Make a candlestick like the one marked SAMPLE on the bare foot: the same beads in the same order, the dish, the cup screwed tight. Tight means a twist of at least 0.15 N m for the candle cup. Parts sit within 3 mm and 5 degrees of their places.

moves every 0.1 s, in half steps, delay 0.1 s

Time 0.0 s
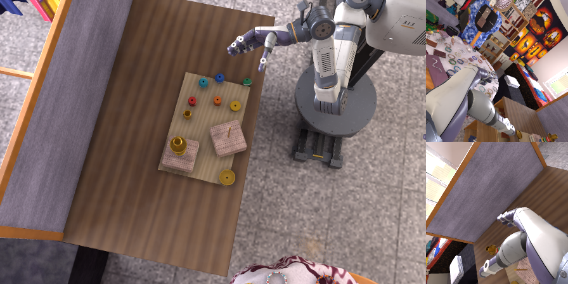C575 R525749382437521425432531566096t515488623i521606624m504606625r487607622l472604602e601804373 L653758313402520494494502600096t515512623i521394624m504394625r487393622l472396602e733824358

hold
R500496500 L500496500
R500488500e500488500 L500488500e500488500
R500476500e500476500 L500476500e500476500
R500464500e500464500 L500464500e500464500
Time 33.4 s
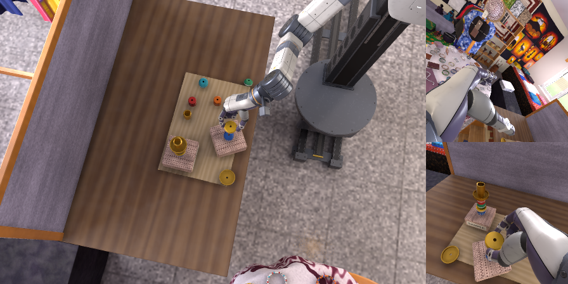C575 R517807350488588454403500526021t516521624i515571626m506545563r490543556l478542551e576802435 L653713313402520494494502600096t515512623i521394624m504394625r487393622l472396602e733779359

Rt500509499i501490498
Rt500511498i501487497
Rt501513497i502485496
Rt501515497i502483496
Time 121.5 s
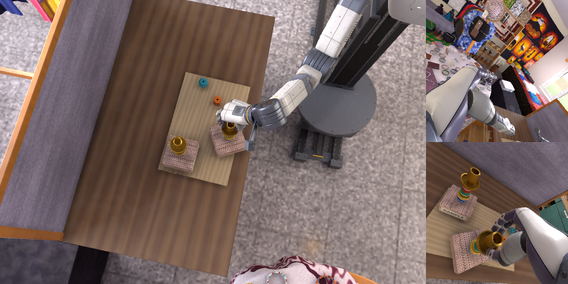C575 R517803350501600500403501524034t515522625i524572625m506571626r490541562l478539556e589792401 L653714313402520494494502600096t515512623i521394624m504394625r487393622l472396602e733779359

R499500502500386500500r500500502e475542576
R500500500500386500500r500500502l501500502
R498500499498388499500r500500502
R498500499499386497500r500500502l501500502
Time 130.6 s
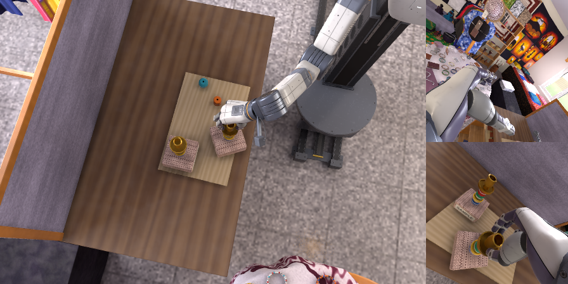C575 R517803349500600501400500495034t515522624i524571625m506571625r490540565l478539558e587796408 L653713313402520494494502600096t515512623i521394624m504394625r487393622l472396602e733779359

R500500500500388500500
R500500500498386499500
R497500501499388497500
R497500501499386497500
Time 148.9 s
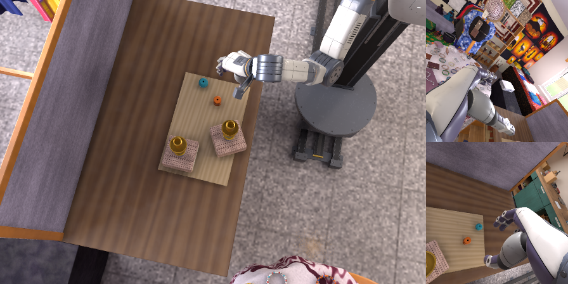C575 R517783382500600500427500568062t515508624i524585625m506585625r490541566l479540559e592788394 L653714313402520494494502600096t515512623i521394624m504394625r487393622l472396602e733779359

hold
hold
hold
hold
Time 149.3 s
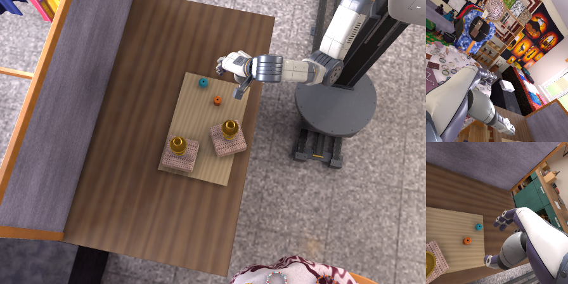C575 R517783382500600500427500568062t515508624i524585625m506585625r490540566l478539559e592788394 L653714313402520494494502600096t515512623i521394624m504394625r487393622l472396602e733779359

hold
hold
hold
hold
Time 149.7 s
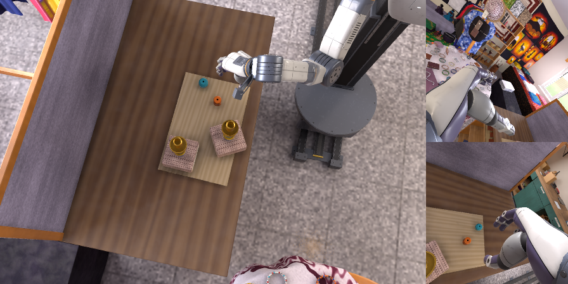C575 R517783382500600500427500568062t515508624i524585625m506585625r490540566l478539559e592788394 L653714313402520494494502600096t515512623i521394624m504394625r487393622l472396602e733779359

done
